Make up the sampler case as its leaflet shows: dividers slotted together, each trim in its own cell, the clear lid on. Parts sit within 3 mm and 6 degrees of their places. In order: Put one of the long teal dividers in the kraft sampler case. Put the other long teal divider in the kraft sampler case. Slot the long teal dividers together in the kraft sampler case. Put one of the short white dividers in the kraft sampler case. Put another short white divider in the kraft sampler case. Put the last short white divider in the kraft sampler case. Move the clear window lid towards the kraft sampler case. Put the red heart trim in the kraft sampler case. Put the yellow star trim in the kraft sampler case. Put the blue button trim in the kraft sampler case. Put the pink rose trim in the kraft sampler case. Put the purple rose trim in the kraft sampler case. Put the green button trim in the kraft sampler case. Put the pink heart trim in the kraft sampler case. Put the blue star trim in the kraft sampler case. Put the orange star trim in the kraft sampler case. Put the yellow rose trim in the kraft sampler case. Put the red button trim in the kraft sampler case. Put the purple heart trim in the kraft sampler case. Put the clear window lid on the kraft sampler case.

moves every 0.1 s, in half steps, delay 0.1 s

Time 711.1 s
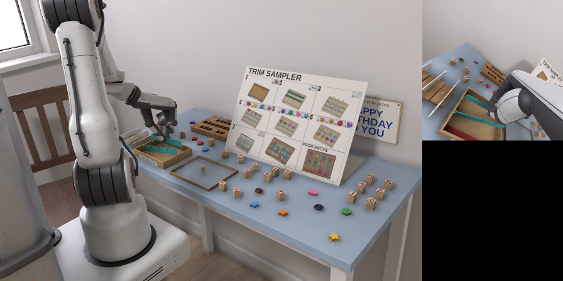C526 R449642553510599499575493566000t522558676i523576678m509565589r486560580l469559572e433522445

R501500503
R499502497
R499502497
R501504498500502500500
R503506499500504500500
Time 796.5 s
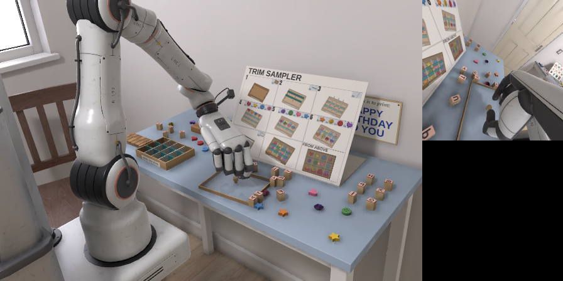C526 R506652492502600497555496417015t524541654i525593656m509562606r486557594l470556585e445523449

R501518498499502502500
R499516497
R501510498
R501506498
hold
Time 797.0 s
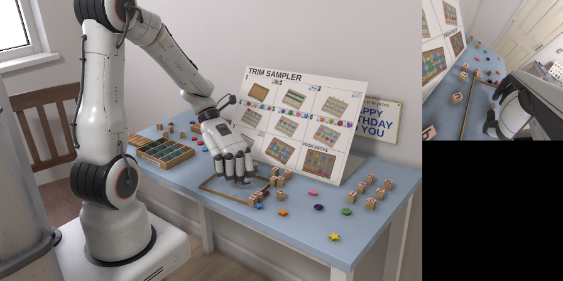C526 R507655492502600497554496416015t524541654i525593656m509562606r486557594l470556585e447524452

R498500499
hold
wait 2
Rt500503500i500497500
Rt500505500i500495500
Ri500495500
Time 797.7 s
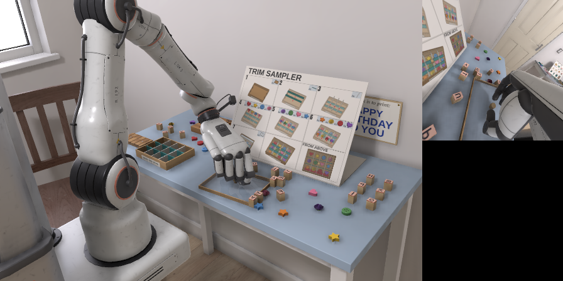C526 R507656492502600497554496416013t524542654i525591657m509562606r486557594l470556585e447524452

Ri500495500
Rt500502500i500495500
Ri501495500
Rt500503500i501495500
Rt500503501i501495500
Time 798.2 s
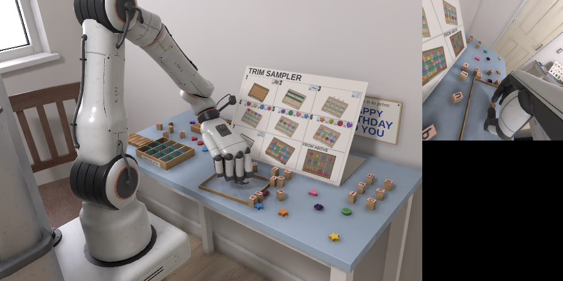C526 R507656492502600497554496416004t524547654i526583657m509562606r486557594l470556585e447524452

Rt500504500i500495500
Rt500499500i500499499
Rt500501499i500497498m500500498r500500499l501500499
Rt501504498i501495497m500499495r500500496l501500496
R501496498t501506497i501494497
R501492498m500500495r500500496l501501496
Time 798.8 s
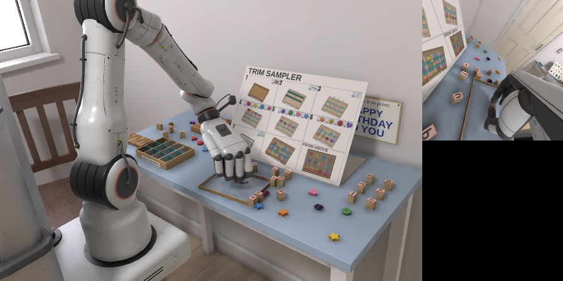C526 R507656492502600497554496416001t524548654i526580657m509562602r486557591l470556582e447524452

R500486500t501507498i501494498m500500495r500500496l501501496
R497482501t501506498r500501496
R490480506m500500496r500501496l500501497
R485480512500502500500i501494497m500500496r500501496l500501497
R471484525500504500500
